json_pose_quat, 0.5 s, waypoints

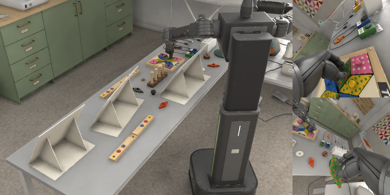R 492 -110 337, 0 0 -100, 91 42 0, 9, tips 13 27 105, 20 49 105, 6 48 105, -9 35 51, -18 34 46. L 638 332 39, 3 2 -100, -100 8 -3, 8, tips 12 -28 105, 20 -47 106, 6 -50 105, -9 -34 51, -18 -34 47. Base. Camera -1682 614 1249, 82 -3 -56, -4 -100 -1
{"right": {"position": [0.492, -0.110, 0.337], "rotation": [0.000, 0.537, 0.844, -0.001], "gripper": 0.009, "thumb": [0.013, 0.027, 0.105], "index": [0.020, 0.049, 0.105], "middle": [0.006, 0.048, 0.105], "ring": [-0.009, 0.035, 0.051], "little": [-0.018, 0.034, 0.046]}, "left": {"position": [0.638, 0.332, 0.039], "rotation": [0.019, -0.679, 0.734, -0.001], "gripper": 0.008, "thumb": [0.012, -0.028, 0.105], "index": [0.020, -0.047, 0.106], "middle": [0.006, -0.050, 0.105], "ring": [-0.009, -0.034, 0.051], "little": [-0.018, -0.034, 0.047]}, "base": [0.000, 0.000, 0.000]}

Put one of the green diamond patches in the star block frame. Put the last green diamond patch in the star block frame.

{"right": {"position": [0.492, -0.109, 0.337], "rotation": [0.001, 0.537, 0.844, -0.001], "gripper": 0.000, "thumb": [0.013, 0.032, 0.103], "index": [0.020, 0.048, 0.105], "middle": [0.005, 0.046, 0.104]}, "left": {"position": [0.637, 0.333, 0.037], "rotation": [0.019, -0.679, 0.734, 0.000], "gripper": 0.013, "thumb": [0.013, -0.025, 0.105], "index": [0.020, -0.050, 0.106], "middle": [0.006, -0.053, 0.106]}}
